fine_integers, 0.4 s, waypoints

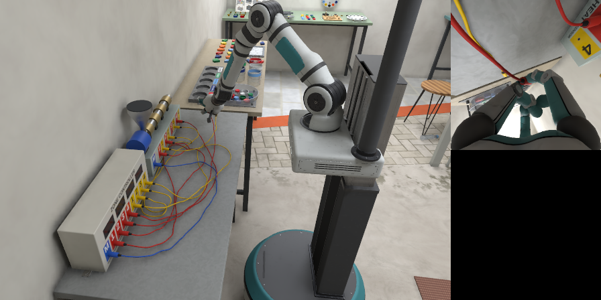R 551 -423 82, 40 -59 -70, 39 -58 72, 38, tips 0 28 100, 11 0 144, 15 20 106, -17 21 107, -13 0 146. Base. Camera 290 1096 872, 9 -82 -56, -99 -11 0
55090,-42278,8227,22588,6925,2916,3760,0,2818,10011,1131,-36,14427,1535,2045,10614,-1665,2082,10729,-1349,22,14552,0,0,0

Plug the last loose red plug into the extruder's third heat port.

58431,-39256,8687,21367,10912,4594,3846,0,2782,10016,-713,173,13267,1529,2134,10627,-1628,2154,10786,603,195,13343,-12,3,-2
